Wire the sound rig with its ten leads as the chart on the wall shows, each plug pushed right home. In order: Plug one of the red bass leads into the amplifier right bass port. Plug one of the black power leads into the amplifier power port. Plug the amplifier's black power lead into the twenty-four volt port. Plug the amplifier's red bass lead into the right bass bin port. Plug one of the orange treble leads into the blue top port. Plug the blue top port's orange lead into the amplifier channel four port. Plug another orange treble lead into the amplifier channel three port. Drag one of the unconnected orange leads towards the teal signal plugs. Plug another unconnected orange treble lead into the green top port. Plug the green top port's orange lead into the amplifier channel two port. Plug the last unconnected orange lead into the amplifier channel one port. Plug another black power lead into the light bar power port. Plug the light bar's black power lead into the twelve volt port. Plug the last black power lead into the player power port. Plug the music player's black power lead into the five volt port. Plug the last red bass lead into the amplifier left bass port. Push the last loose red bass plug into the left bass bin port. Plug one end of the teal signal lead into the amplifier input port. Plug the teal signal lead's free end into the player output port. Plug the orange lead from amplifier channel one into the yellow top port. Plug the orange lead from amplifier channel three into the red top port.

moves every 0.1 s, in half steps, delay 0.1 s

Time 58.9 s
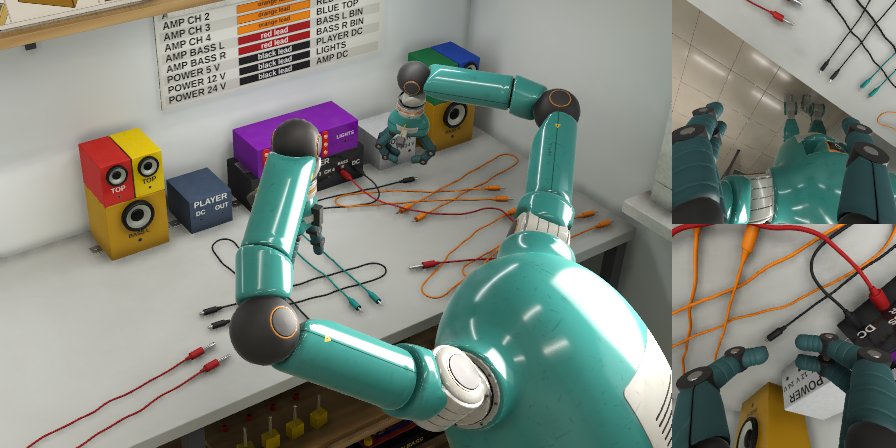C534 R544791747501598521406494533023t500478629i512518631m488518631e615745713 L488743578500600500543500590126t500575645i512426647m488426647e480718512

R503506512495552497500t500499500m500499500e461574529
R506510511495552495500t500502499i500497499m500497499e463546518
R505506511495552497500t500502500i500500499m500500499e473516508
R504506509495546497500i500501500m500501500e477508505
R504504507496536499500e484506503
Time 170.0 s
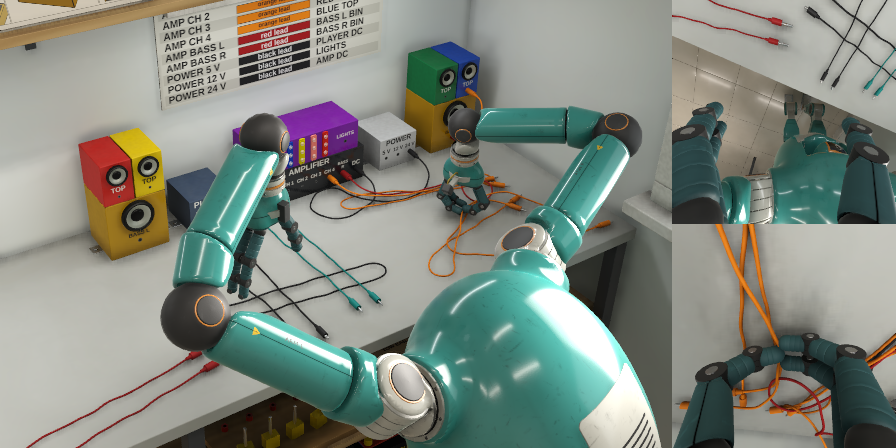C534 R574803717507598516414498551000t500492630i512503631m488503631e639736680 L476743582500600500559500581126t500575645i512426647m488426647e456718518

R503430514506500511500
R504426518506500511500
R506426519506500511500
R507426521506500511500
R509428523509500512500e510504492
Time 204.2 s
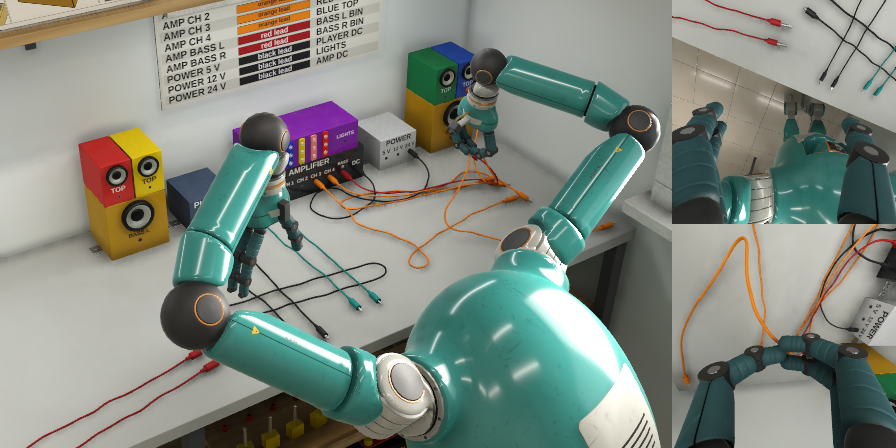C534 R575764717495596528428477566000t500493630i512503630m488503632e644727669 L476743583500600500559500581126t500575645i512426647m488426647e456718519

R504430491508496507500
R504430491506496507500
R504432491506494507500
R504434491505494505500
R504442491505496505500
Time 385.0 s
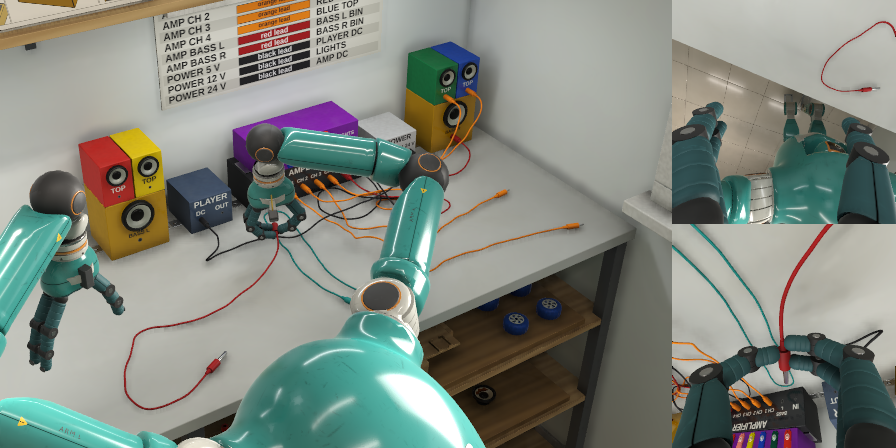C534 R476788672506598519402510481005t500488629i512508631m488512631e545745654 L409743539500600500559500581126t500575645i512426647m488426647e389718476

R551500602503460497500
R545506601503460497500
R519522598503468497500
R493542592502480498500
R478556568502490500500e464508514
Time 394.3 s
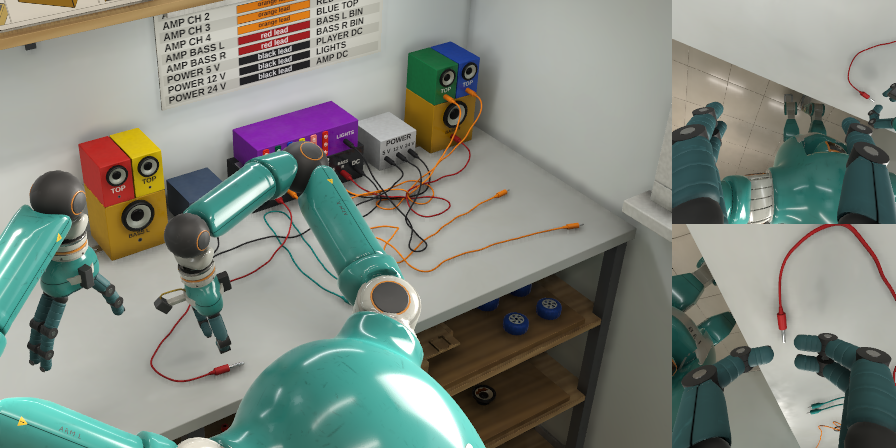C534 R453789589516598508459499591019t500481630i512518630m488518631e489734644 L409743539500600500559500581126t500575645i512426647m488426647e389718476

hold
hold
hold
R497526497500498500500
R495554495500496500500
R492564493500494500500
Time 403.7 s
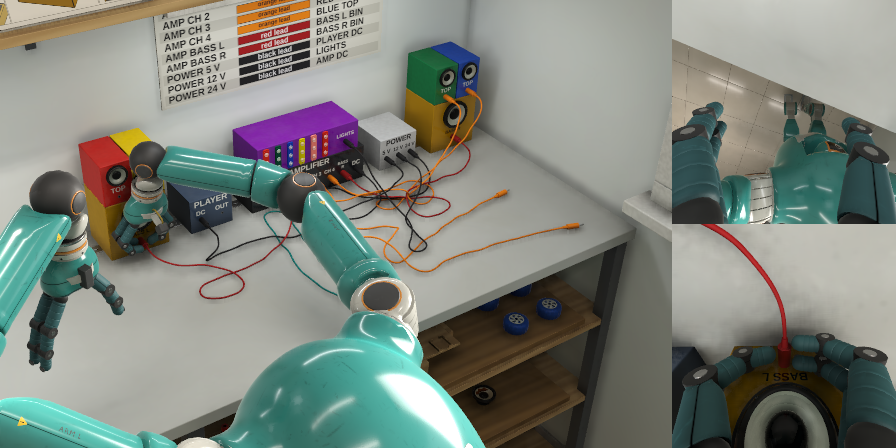C534 R407802676486597519421500439017t500482629i512516631m488516630e488754650 L409743539500600500559500581126t500575645i512426647m488426647e389718476

Rt500501500i500499500
Rt500501500
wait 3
R502500502
hold
hold
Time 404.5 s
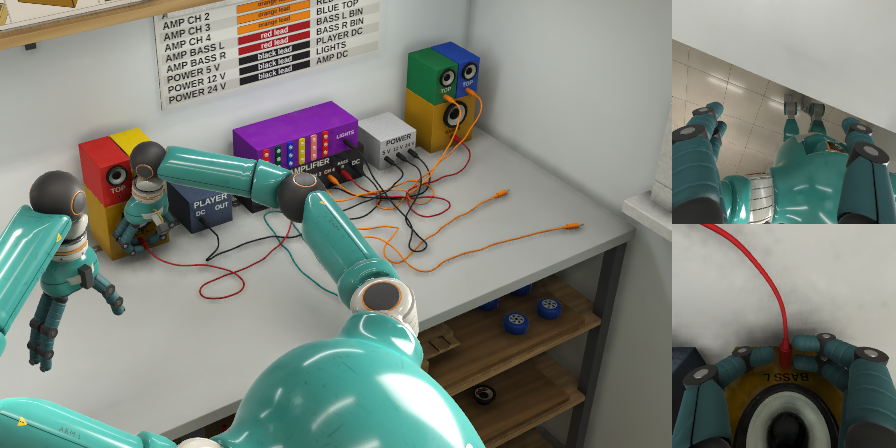C534 R407802676486597519421500439017t500482630i512516631m488517631e489754650 L409743539500600500559500581126t500575645i512426647m488426647e389718476

hold
R504472491
R514442479t500499500i500501500m500501500
R531428454498500498500
R547430432495502495500e541462508
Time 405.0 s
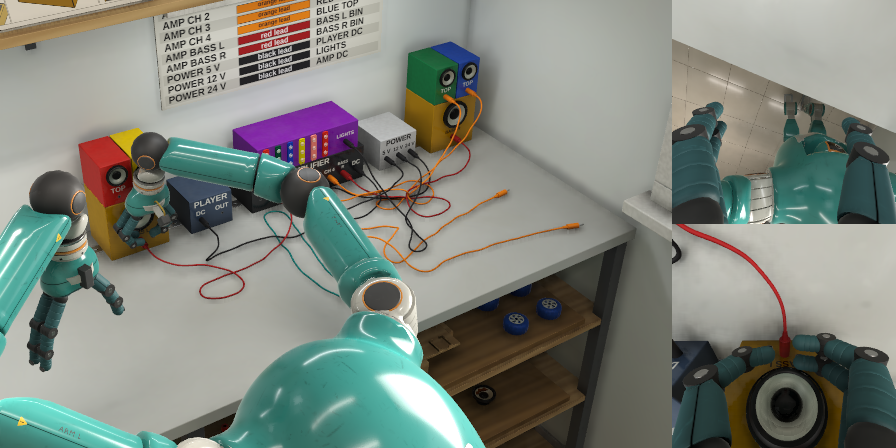C534 R410794673486597518421500439017t500482630i512517631m488517631e490752650 L409743539500600500559500581126t500575645i512426647m488426647e389718476

R563440425495512495500t500499500i500501500e547462510
R576454428493526495500
R587474448493548495500
R593492467495568497500
R592504480498576498500
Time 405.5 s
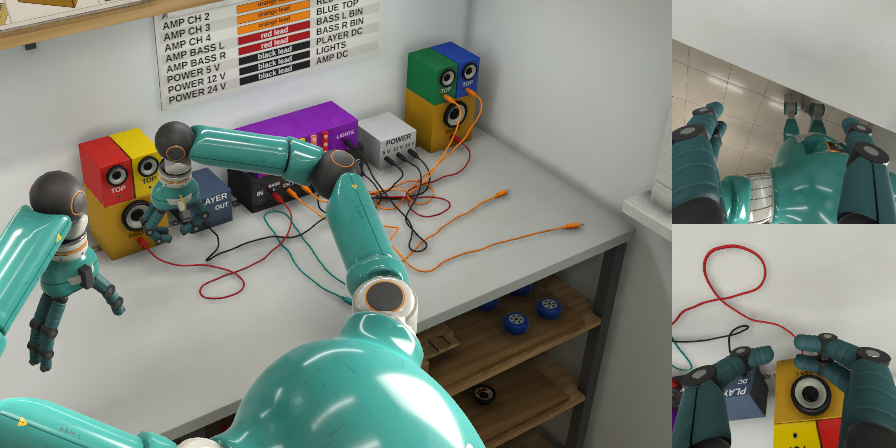C534 R432782656494598517405500469019t500481630i512518631m488517631e507744654 L409743539500600500559500581126t500575645i512426647m488426647e389718476

R591508486498578498500
R590510489498578498500e562492505
R590508489498576498500e564492502
R590506489498576498500e566494500
R588508489498576498500
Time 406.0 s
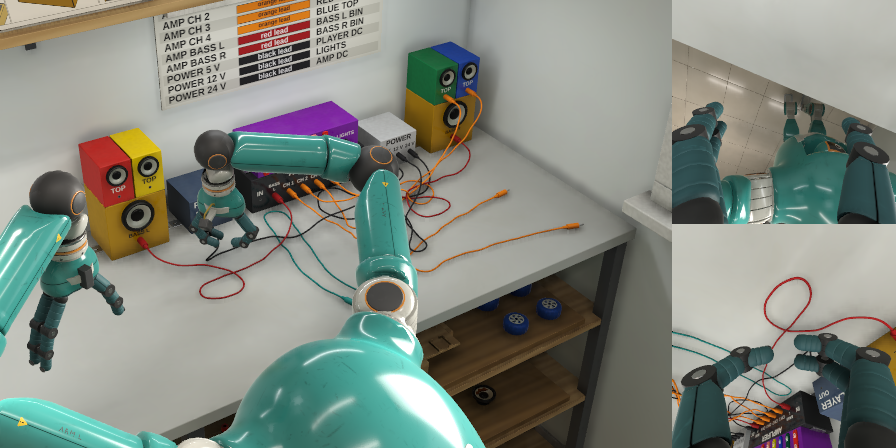C534 R457783652507598516408499540019t500481630i512518631m488517631e525742656 L409743539500600500559500581126t500575645i512426647m488426647e389718476

R588508489498576498500
R588508489498578498500
R588508489500576498500
R588508489500576498500
R590506489498576498500
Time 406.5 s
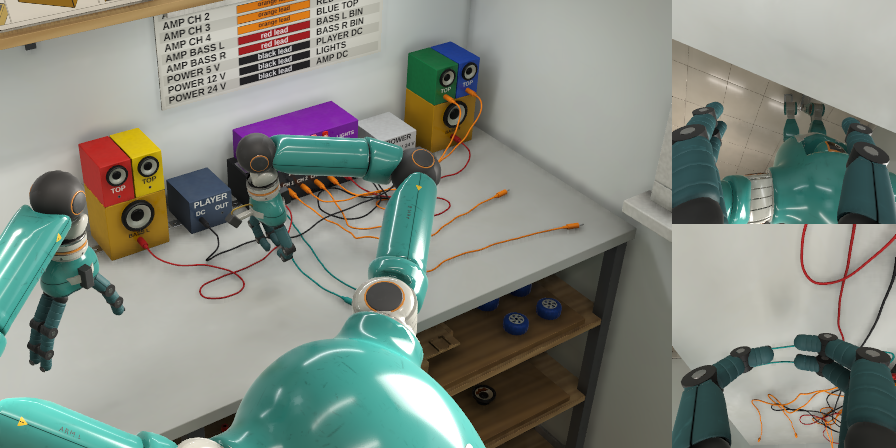C534 R481786649516598508457500590019t500481630i512518631m488518631e545743653 L409743539500600500559500581126t500575645i512426647m488426647e389718476

R590506489498576500500
R588506489500576500500
R588508489500576498500
R588508489498576498500
R588506489498574500500e585512440
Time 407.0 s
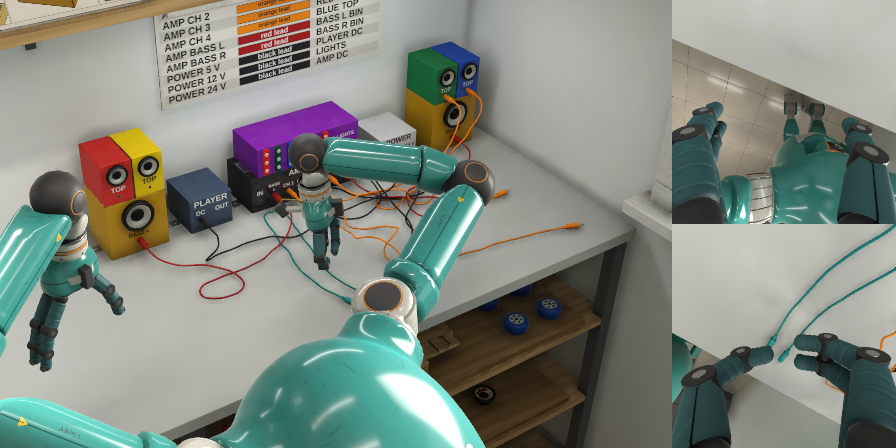C534 R503787646517599497520500598019t500481630i512518631m488518631e565743645 L409743539500600500559500581126t500575645i512426647m488426647e389718476

R577506489500566500500e572514443
R559504491500552498500e553510454
R540504495498536498500
R524502497500520500500
R510500500500508500500
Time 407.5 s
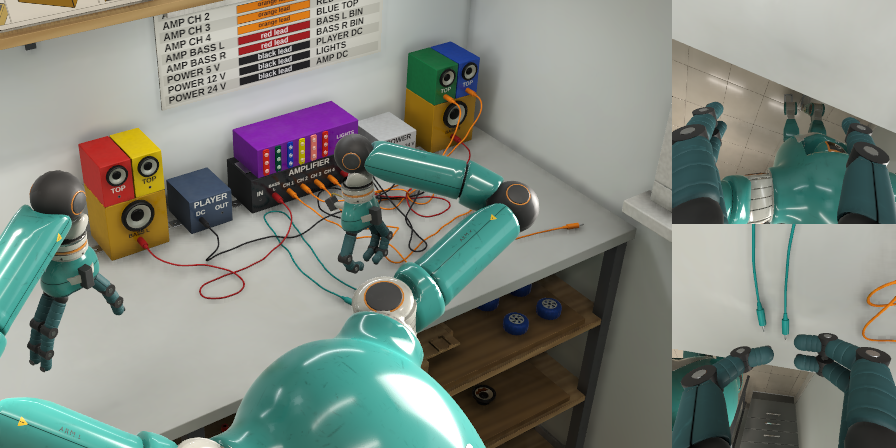C534 R520788644513598488565501576019t500481630i512518631m488518631e583746631 L409743539500600500559500581126t500575645i512426647m488426647e389718476

hold
R500500500
hold
R500504500
R500528502
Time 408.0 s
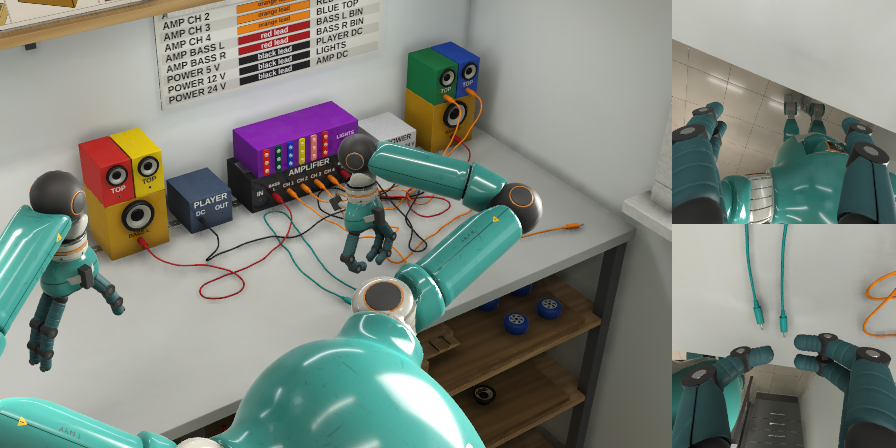C534 R520789644513598488566501575019t500481630i512518631m488518631e584746630 L409743539500600500559500581126t500575645i512426647m488426647e389718476

R500552502500502498500
R500564500
R500562500e503504497
R500550502
R500536500
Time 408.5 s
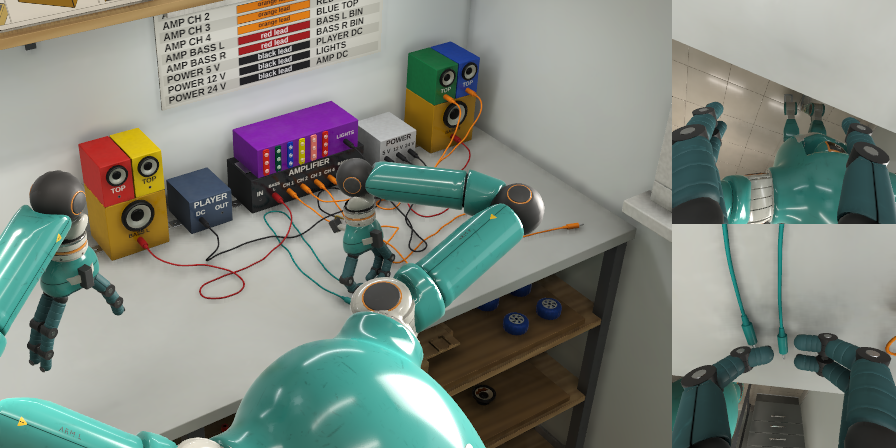C534 R521803644514598488567500575019t500481630i512518631m488518631e584745629 L409743539500600500559500581126t500575645i512426647m488426647e389718476

R500522500
R500510502
R508508510
R514512517
R511510512
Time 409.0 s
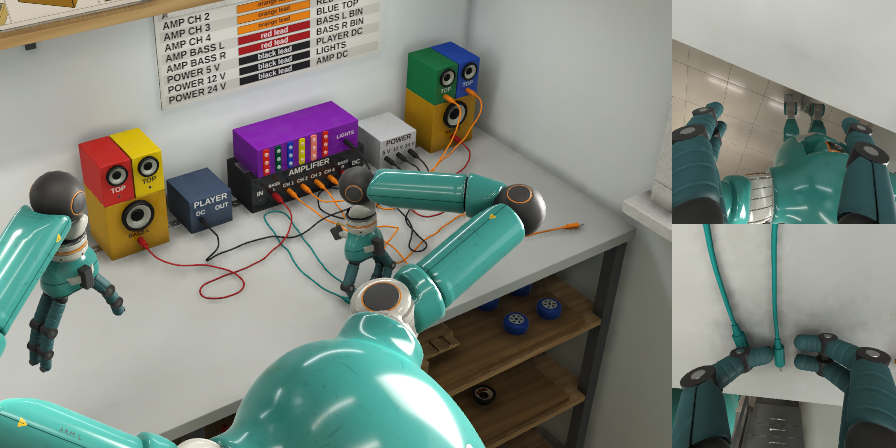C534 R522807646513598487567501575019t500481629i512518631m488518631e585745628 L409743539500600500559500581126t500575645i512426647m488426647e389718476

hold
R500506498
R497508497
Ri500501501
Rt500498502
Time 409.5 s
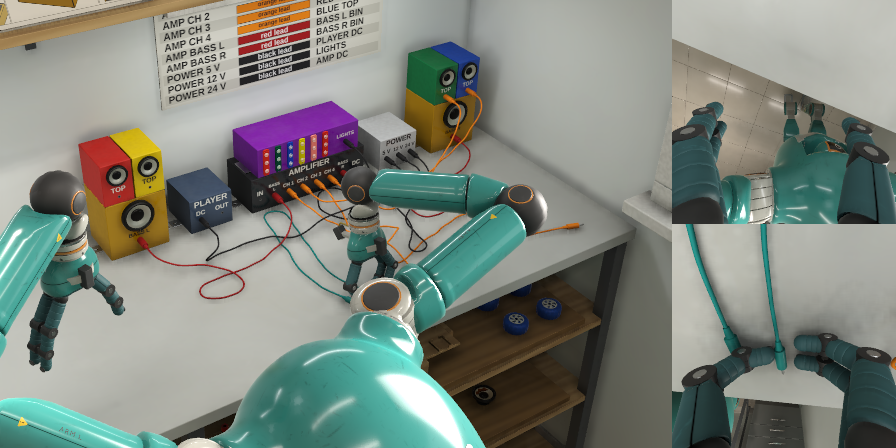C534 R523807647513598488567501574018t500482628i512518630m488518631e586745627 L410743539500600500559500581126t500575645i512426647m488426647e389718476

R497508497502500498500
hold
Rt500497502
Rt500496502
R499504496
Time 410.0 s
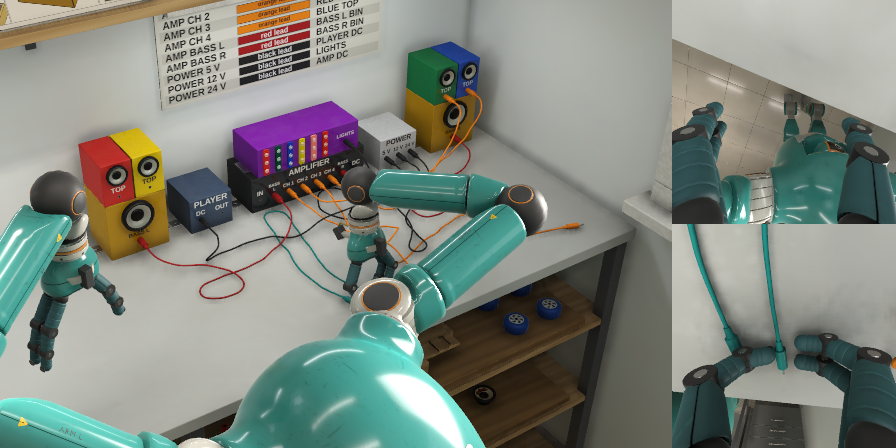C534 R522807646513598488567500574018t500483629i512518630m488518631e586745627 L410743539500600500559500581126t500575645i512426647m488426647e389718476

R501502496t500502502i500497501m500495500
Rt500505501i500495501
R503502495i500495501m500495500
Rt500505499i500495501m500495500
Rt500503499i500495500m500495499
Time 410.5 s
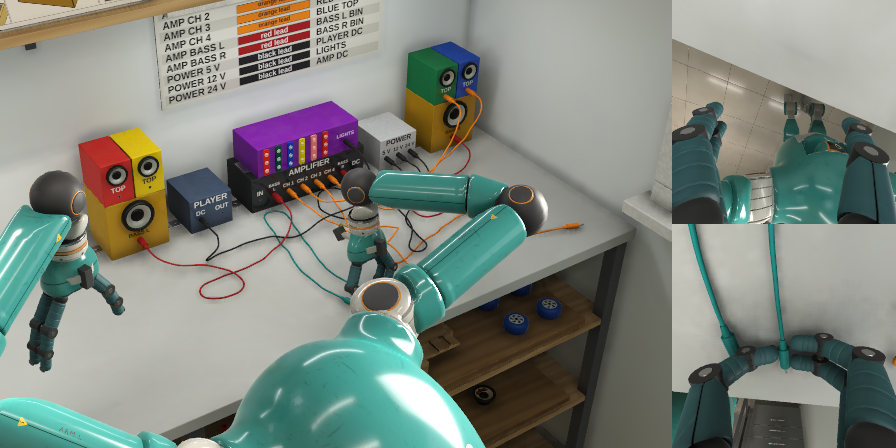C534 R523807646513598489567500574010t500486630i512514630m488513631e586745627 L409743539500600500559500581126t500575645i512426647m488426647e389718476

R500500500t500498500m500499500
Ri500495501
Rt500502498i500499500m500497499
Rt500509495i500496497m500493496
Rt500514492i500493495m500489494
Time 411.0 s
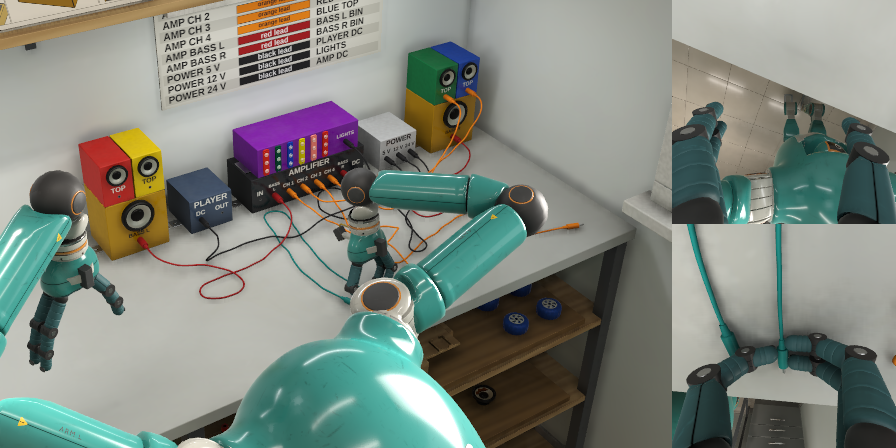C534 R523807646514598488567500574005t500487629i512509630m488510631e586745627 L409743539500600500559500581126t500575645i512426647m488426647e389718476

Rt500513492i500491494m500489494
Rt500514492i500491495
Rt500514491i500491495m500488493
R500496500
R500472500i500491495m500487493
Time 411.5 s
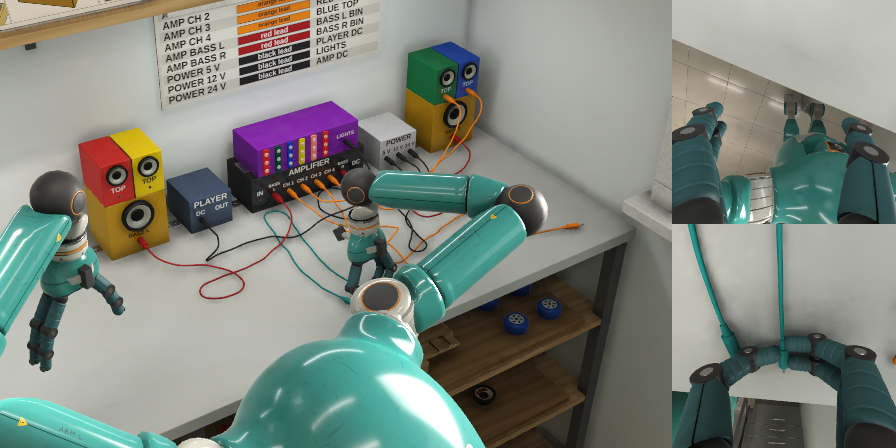C534 R523807646514598488567499574004t500488630i512508629m488510631e586745627 L409743539500600500559500581126t500575645i512426647m488426647e389718476

R498442502500496500500
R490424512500478502500
R479422525498458502500
R469448535496440501500e459504548
R462478541498430500500
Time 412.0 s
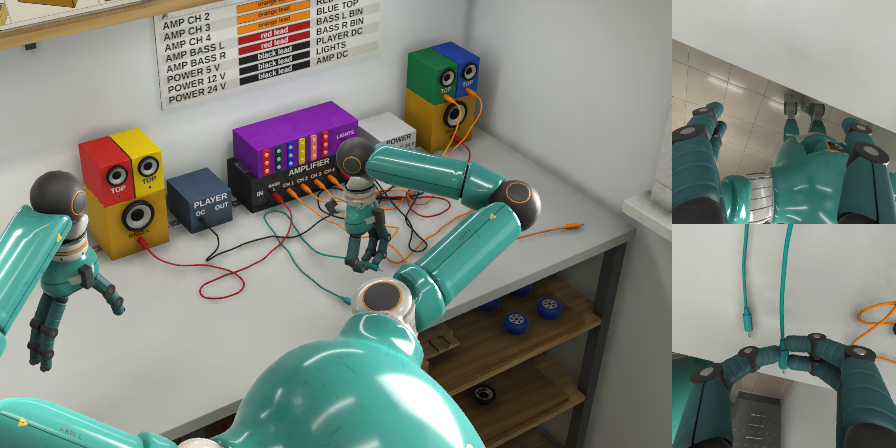C534 R520790649514599491549501587004t500488630i512508629m488510631e583744630 L410743539500600500559500581126t500575645i512426647m488426647e389718476

R460494543498426500500
R462498543498424500500
R461498545498424500500
R461498545498424500500
R462498543498424498500
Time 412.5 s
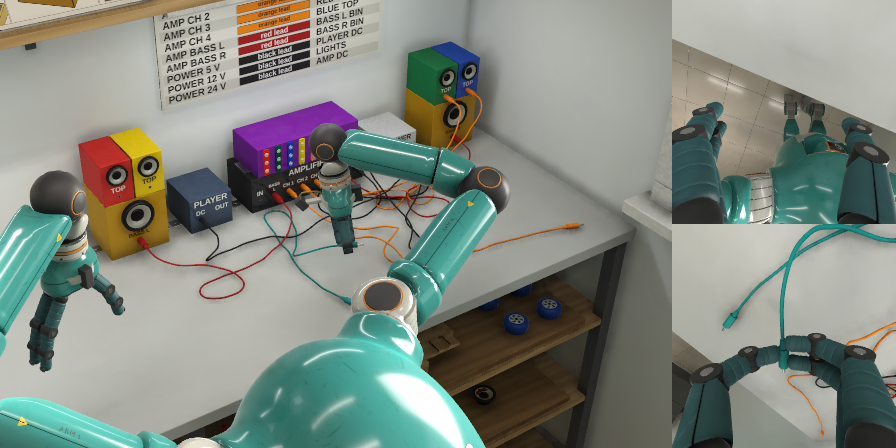C534 R509789662518598499481504598004t500488630i512508629m488510631e571744641 L409743539500600500559500581126t500575645i512426647m488426647e389718476

R462498543498424498500
R462498543498424498500
R463498545498424498500
R463498545498426498500
R460498543500426498500
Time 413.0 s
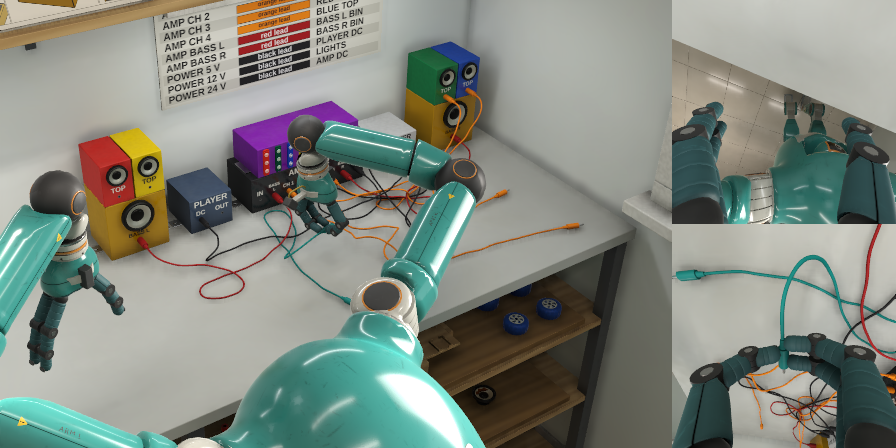C534 R499788674517598508422508561004t500488630i512508629m488510631e561744647 L409743539500600500559500581126t500575645i512426647m488426647e389718476

R460498543500424498500
R462496543500422498500
R462496543502424498500
R463498545503424497500
R461500547502424498500e473496508
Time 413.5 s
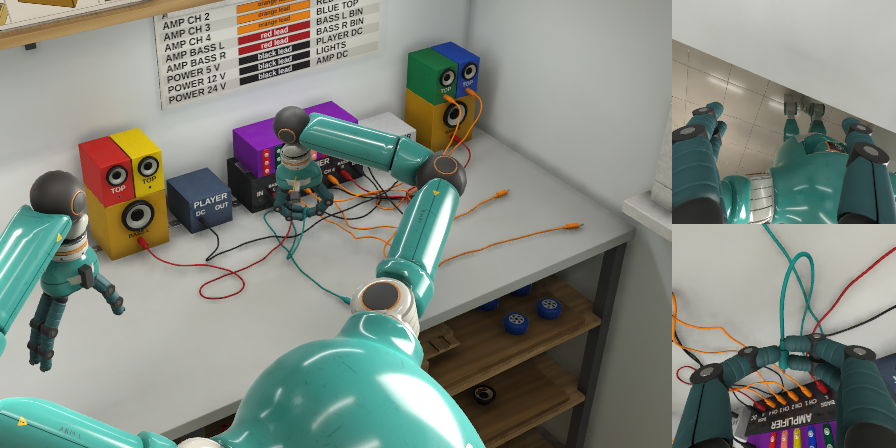C534 R488788686510598517401511495004t500488630i512508629m488510631e553744651 L409743539500600500559500581126t500575645i512426647m488426647e389718476

R460504550502426498500
R452518562503438497500
R450542570503454497500
R458556560502474500500
R471558543
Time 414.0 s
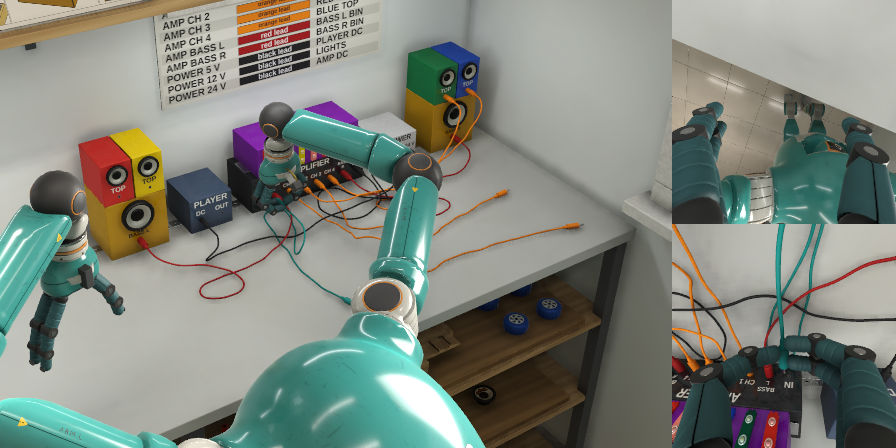C534 R475794702502598521419514444004t500488630i512508629m488510631e542745655 L409743539500600500559500581126t500575645i512426647m488426647e389718476

R483542526
R491526514
R495512505
hold
hold
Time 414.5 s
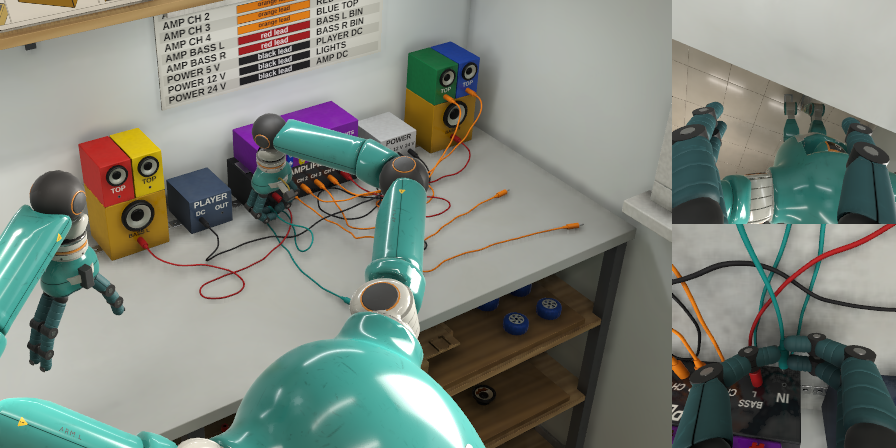C534 R472802707501598521419514442004t500488630i512508629m488510631e536749657 L409743539500600500559500581126t500575645i512426647m488426647e389718476

hold
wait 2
R497500505
R496500509
R494498510
R494498510498500498500
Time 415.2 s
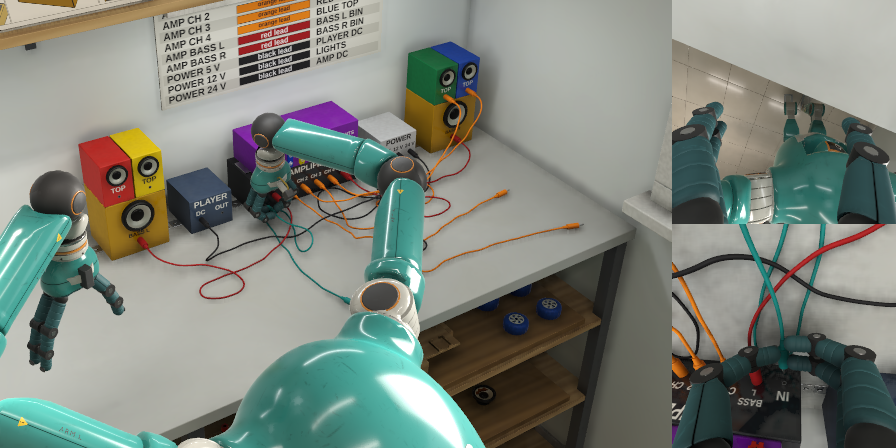C534 R471802708501598521419514443004t500488630i512508629m488510631e535749657 L409743539500600500559500581126t500575645i512426647m488426647e389718476

R494498510
R494498510
R494498510
R494498510
R492500510500502498500
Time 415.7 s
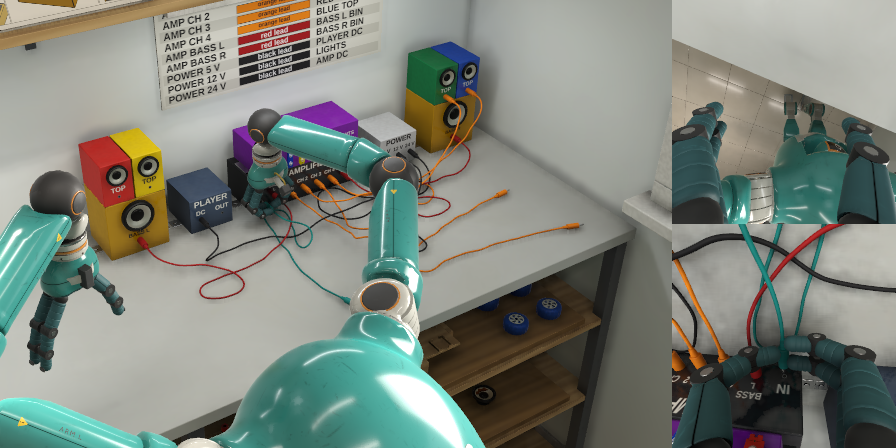C534 R470802711502598520419514442004t500488630i512508629m488510631e531749657 L409743539500600500559500581126t500575645i512426647m488426647e389718476

R494502510
R496506509500500500500
R496504509
R496500509
R494498510
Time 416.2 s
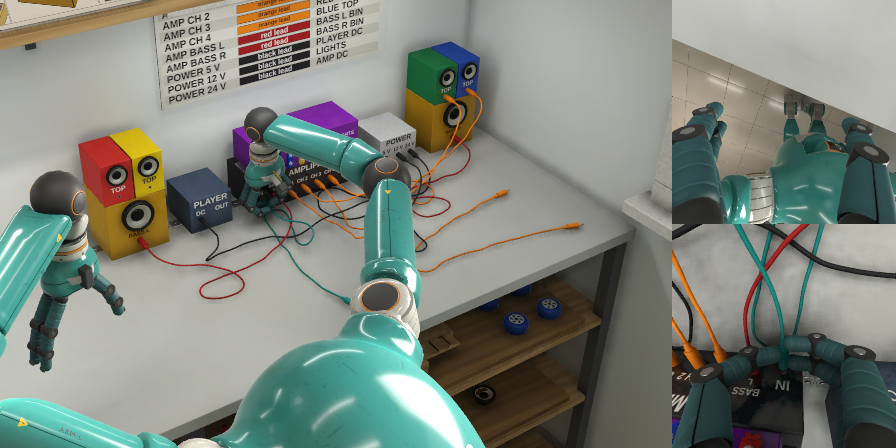C534 R468802713503598520419514443004t500488630i512508630m488510631e528750658 L410743539500600500559500581126t500575645i512426647m488426647e389718476

R492500510
R492500512502500502500
R493500514
R491500514503500503500
R487500517505500503500
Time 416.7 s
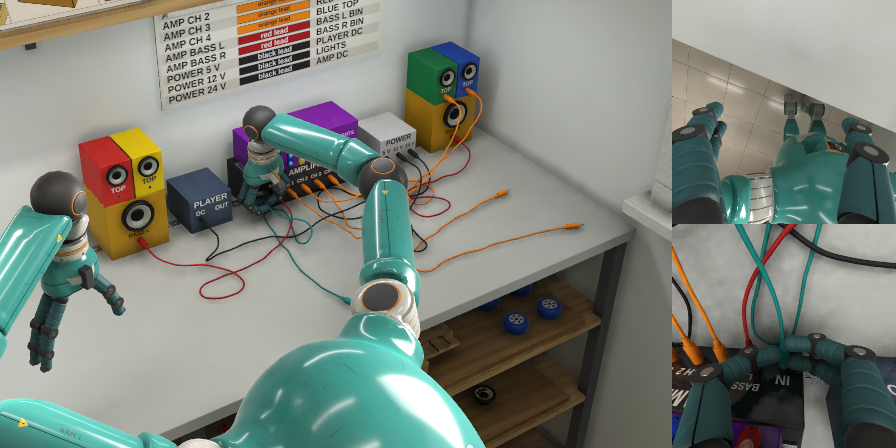C534 R467802714503598521419514443004t500488630i512508630m488510631e526750658 L410743539500600500559500581126t500575645i512426647m488426647e389718476

R487500517505500503500
R489500515505500503500
hold
R498504502500500500500
R498502502
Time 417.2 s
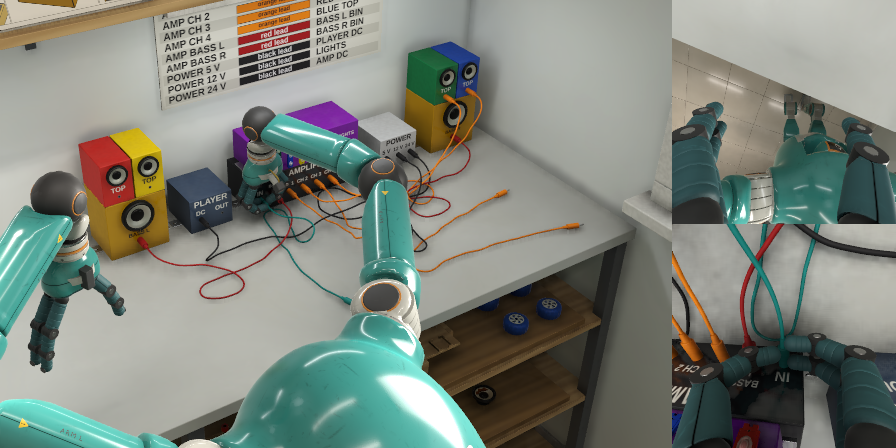C534 R467802715502597523419515444004t500488630i512508630m488510631e526750658 L410743539500600500559500581126t500575645i512426647m488426647e389718476

hold
hold
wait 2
R497502505500498502500
R495500507
R494500510
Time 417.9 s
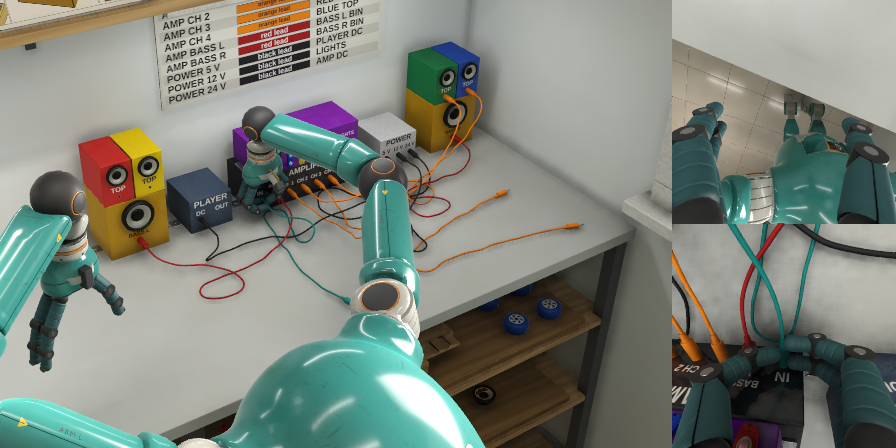C534 R467802715502597523419515443004t500488630i512508630m488510631e526750658 L410743539500600500559500581126t500575645i512426647m488426647e389718476

hold
R494502510500500502500
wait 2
R497502505t500513491i500492495m500488493
R500502500t500506495i500498498m500495496
R500502498t500497499i500506500m500503498
